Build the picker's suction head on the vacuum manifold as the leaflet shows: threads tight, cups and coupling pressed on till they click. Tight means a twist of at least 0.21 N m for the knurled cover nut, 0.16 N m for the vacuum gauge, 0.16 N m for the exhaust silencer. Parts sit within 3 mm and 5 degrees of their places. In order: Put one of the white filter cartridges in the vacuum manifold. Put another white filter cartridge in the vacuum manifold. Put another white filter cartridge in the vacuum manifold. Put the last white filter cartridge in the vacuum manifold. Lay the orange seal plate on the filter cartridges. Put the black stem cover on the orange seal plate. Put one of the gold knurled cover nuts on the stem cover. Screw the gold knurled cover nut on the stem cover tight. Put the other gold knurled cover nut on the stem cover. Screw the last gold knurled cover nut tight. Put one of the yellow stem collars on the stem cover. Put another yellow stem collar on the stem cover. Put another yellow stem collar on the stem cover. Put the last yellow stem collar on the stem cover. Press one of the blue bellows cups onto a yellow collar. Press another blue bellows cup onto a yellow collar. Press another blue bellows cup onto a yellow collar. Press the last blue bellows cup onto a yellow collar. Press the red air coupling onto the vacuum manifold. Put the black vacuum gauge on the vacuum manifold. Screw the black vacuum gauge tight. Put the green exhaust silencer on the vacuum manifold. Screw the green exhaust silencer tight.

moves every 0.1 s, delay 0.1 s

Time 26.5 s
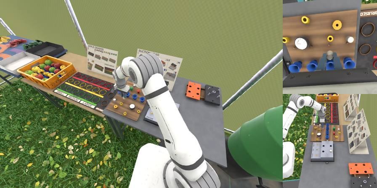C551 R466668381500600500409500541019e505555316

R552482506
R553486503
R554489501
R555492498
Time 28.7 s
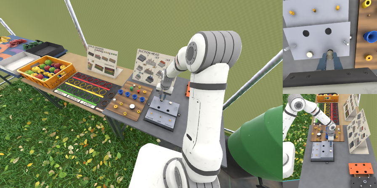C551 R541664371500600500409500541019e543537308

R499504499
R500504499
R500505500
R500505500
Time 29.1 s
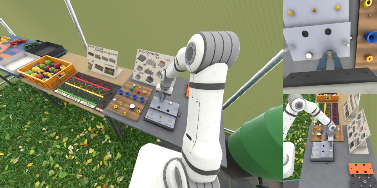C551 R541665371500600500409500541019e543537309

R500505500
R500504500
R500505500
R500505500
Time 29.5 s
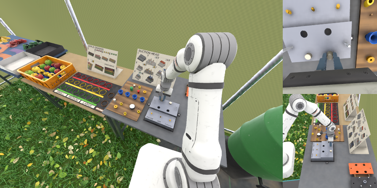C551 R541667371500600500409500541019e543538310

R500505500
R500504500
R500503500
hold
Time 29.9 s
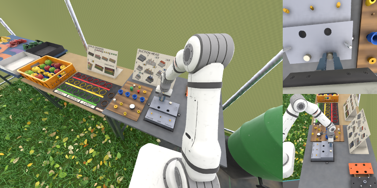C551 R541669371500600500409500541019e543539312

hold
hold
R500500500500500500515
R500499500500500500510
hold
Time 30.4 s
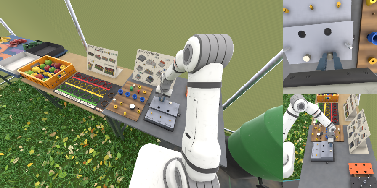C551 R541670371500600500409500541019e543540312

hold
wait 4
R500495499
R499490500
R493484506
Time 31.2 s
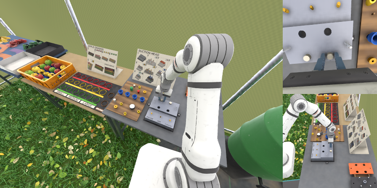C551 R541669371500600500409500541029e543539311

R485482513500500500504
R474485523
R466489530
R460494535
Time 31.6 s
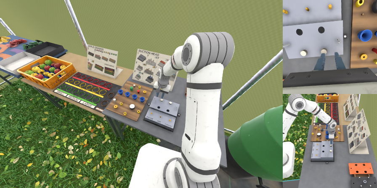C551 R535662376500600501409500541029e540538310

R458496537
R457499538
R457501538
R457503538
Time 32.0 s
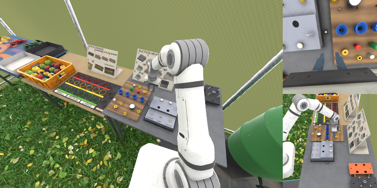C551 R518660391500600500409500541033e532546318

R458503537
R458505537
R459507536
R462510533
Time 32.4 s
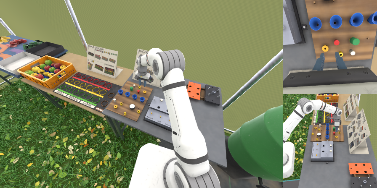C551 R501661407500600500409500541033e523560328

R467511529
R475512522
R481512517
R489510510
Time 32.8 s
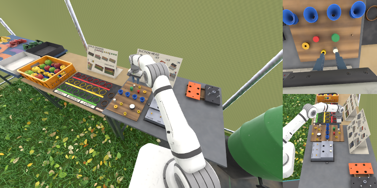C551 R487666419500600500409500541033e515578335

R495508505
R498504502
hold
hold
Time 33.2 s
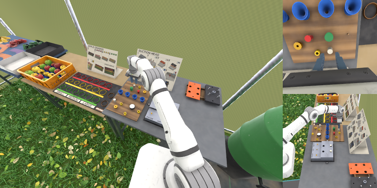C551 R484669422500600500409500541033e513585337

hold
R501505499
R501510499
R500517499
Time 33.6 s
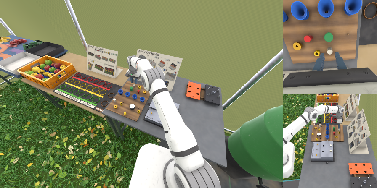C551 R484671421500600500409500541033e513585338

R500519500
R500517500
R500511500
R500505500
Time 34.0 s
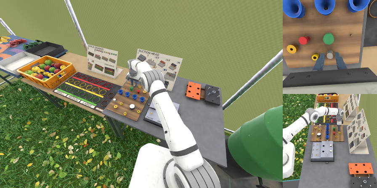C551 R484678421500600500409500541033e513588338

hold
hold
R500499499500499500467
hold
hold
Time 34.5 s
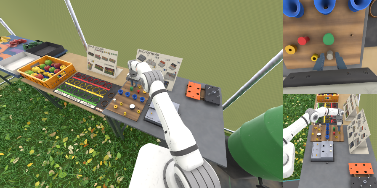C551 R484678421500600500409500541033e513589339

R500500500
hold
hold
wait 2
R500495500
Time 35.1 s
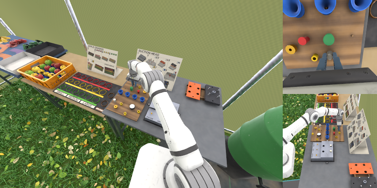C551 R484678421500600500408500540018e513589339

R502489499
R509481495
R518477489
R530476481
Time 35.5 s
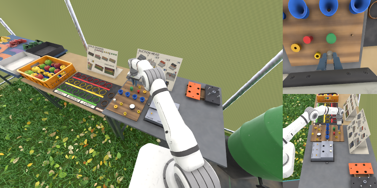C551 R486673420500600501408500540018e514585338

R539479474
R543482468
R544484465
R543487463
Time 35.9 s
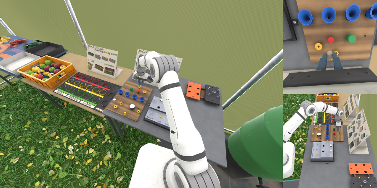C551 R502665409499600501408499540018e522565331

R542489462
R541490461
R539491459
R538492458
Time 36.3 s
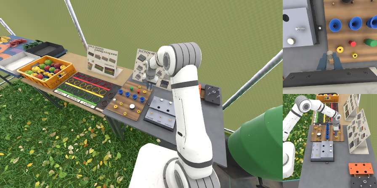C551 R519661393500600501408499540018e531549320

R537493456
R536495455
R534496454
R532498453
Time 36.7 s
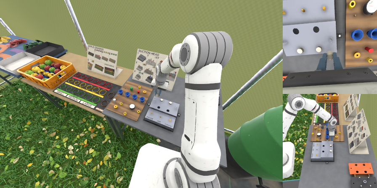C551 R534659375500600501408499540018e539537309

R530500453
R527503456
R522505461
R516508469
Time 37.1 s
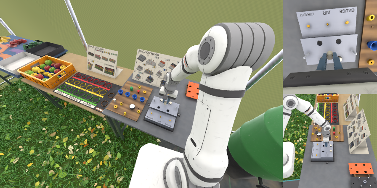C551 R546659356500600501408499540018e545530298

R511509476
R506510486
R503508493
R501505498
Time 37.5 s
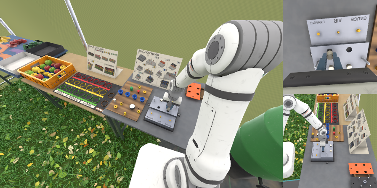C551 R550663348500600501408500540018e547528295

hold
hold
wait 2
R499501500
R499503500
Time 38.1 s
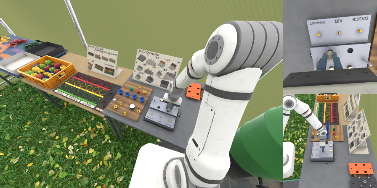C551 R550664347500600500408500540018e547528295

R500505500
R500505500
R500505500
R500505500
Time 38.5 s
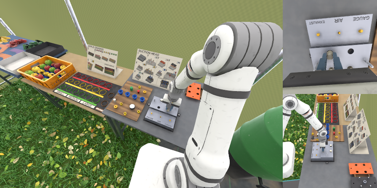C551 R550666347500600500408500540018e547529297

R500505500
R500505500
R500505500
R500505500
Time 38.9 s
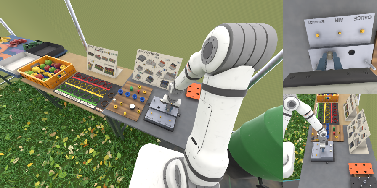C551 R550668347500600500408500540018e548530299

R500505499
R500504499
hold
hold
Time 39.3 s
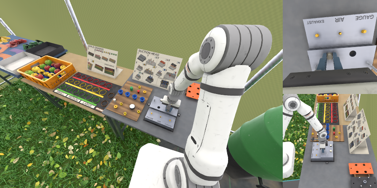C551 R550670347500600500408500540018e548531300

R500500500500500500514
R500500500500500500510
hold
hold
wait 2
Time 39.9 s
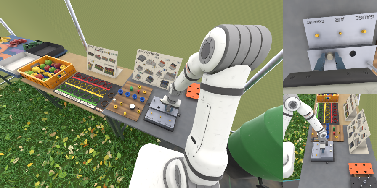C551 R550670347500600500408500540028e548531300

R500495500
R499489500
R492482502
R482479505500500500505
R468480510
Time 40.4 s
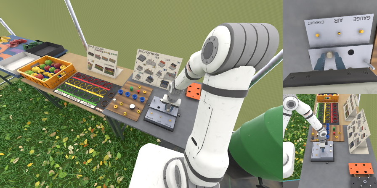C551 R549666348500600501408500540028e547529297

R456484514
R449489516
R446492516
R446495516
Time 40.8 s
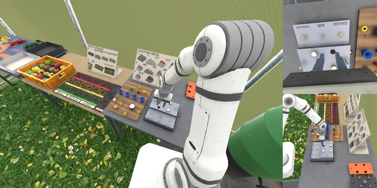C551 R532659353500600500408500540033e539528295

R445496516
R445498517
R445499517
R446501516
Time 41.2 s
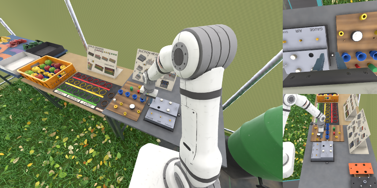C551 R510657359500600500408500540033e529532298

R446501516501501500500
R446502516
R445503517
R446505517
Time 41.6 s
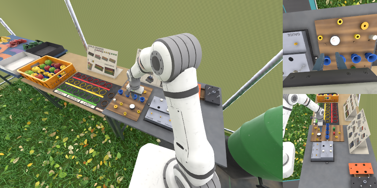C551 R487657366501600501409501541033e518538303

R446507516
R446508516
R447510516
R453512514
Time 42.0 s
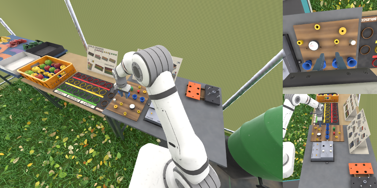C551 R464660373501600501409500541033e505548309

R460513512
R469513509
R477514507
R487512504
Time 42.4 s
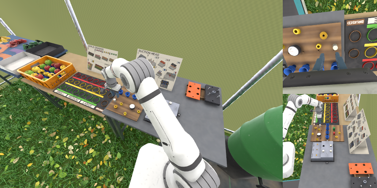C551 R447665378501600501409500541033e495560314

R495509502
R499504501
R500502500
hold
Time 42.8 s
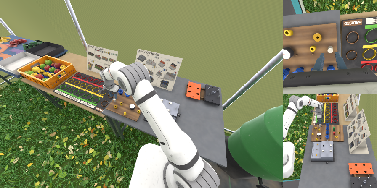C551 R444669380500600501409500541033e493564315

hold
R499504499
R499510499
R498517499
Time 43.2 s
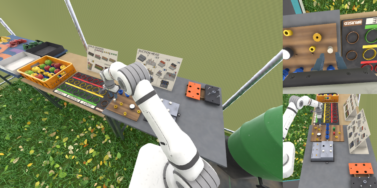C551 R444670380500600501409500541033e493565316

R499520499
R499517499
R500511499
R500505500
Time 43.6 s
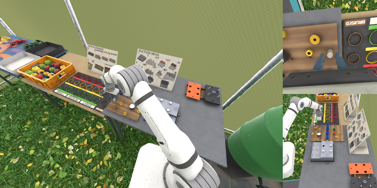C551 R443677379500600501409500541033e491568317

hold
R500500500
R500499500500500500467
hold
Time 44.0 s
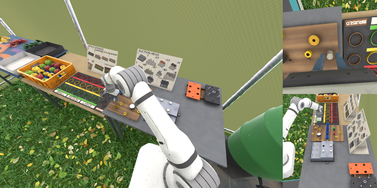C551 R443678379500600501409500541033e491569317

hold
hold
hold
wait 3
R500496500
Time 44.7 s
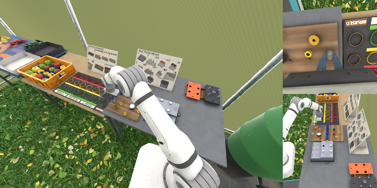C551 R443678379500600501409500541019e491569317

R501490499
R508483498
R517478495
R531478492
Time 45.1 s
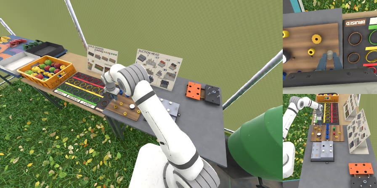C551 R445674379500600501409500541019e492566316

R542479489
R548482487
R550485487
R551488487
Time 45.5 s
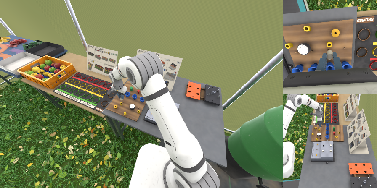C551 R462666374500600501409499541019e502553312

R552489486
R552490486
R552491486
R552492486
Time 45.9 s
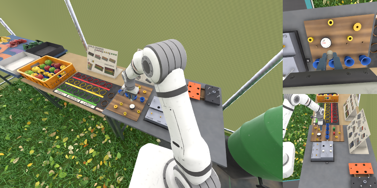C551 R484661368500600501409499541019e514542307

R552493486
R552495486
R552497486499500500500
R552498487
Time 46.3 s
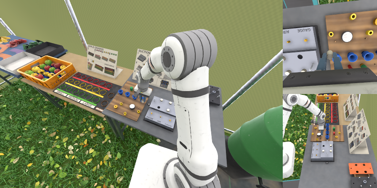C551 R505659362500600501409499541019e525534302

R550499487
R545502488
R539505489
R530507492
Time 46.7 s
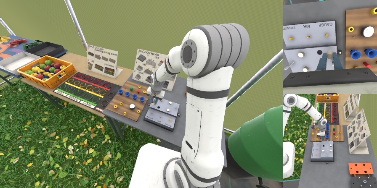C551 R525659357499600501409499541019e535530298

R522509494
R513509497
R506508499
R502504500
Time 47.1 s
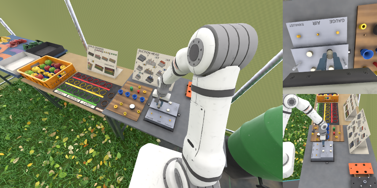C551 R533663355500600500409500541019e539530299

hold
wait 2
R499501500
R499502500
R500504500
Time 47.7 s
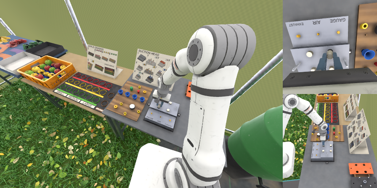C551 R534664355500600500409500541019e540531299

R500505500
R500505499
R500505499
R500505500
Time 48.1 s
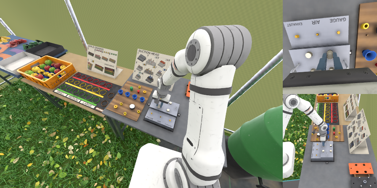C551 R534666355500600500409500541019e539532301

R500505500
R500505500
R500505500
R500505500
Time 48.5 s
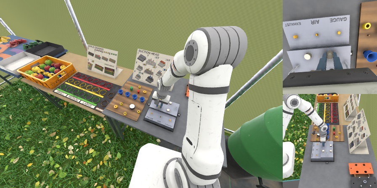C551 R534668355500600500409500541019e539533302

R500504500
hold
R500501500
R500500500
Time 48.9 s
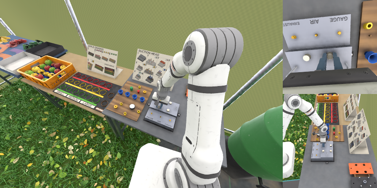C551 R534670355500600500409500541019e539534304

hold
R500500500501500500515
R500500500500500500510
R500500500500500500500
R500500500
